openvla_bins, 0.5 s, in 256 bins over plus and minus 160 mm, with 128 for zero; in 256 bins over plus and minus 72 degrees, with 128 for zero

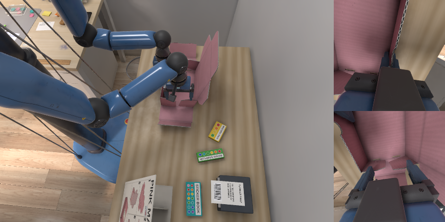R 54 -65 884, 8 45 89, 99 4 -11, 94. L -11 -165 1011, 4 60 80, -99 -7 9, 7. Base. Camera 1591, -5 -45 -89

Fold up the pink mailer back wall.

126 129 131 128 128 128 217 128 128 128 128 128 128 0 128 128 128
